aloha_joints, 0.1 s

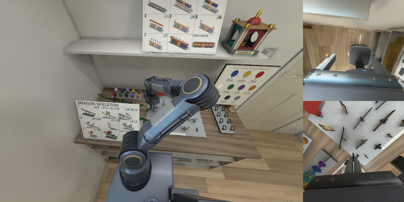R joints -8 -41 -79 116 -53 61 -101, 8 -534 159, 0 1 -100, -74 67 0, 3. L joints -15 12 2 98 -20 77 23, 409 176 323, 0 0 -100, 0 -100 0, 110. Torso joints 531. Base. Head -86 49. Camera -24 -78 761, 5 -65 -76, -100 -7 0
[-0.263, 0.216, 0.043, 1.712, -0.352, 1.339, 0.408, 1.00, -0.135, -0.709, -1.373, 2.017, -0.922, 1.073, -1.755, 0.03, 0.531, 0.000, 0.000, 0.000, -1.499, 0.864]

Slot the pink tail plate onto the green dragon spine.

[-0.263, 0.216, 0.043, 1.712, -0.352, 1.339, 0.408, 1.00, -0.306, -0.692, -1.418, 1.951, -0.925, 1.106, -1.817, 0.00, 0.531, 0.000, 0.000, 0.000, -1.497, 0.863]
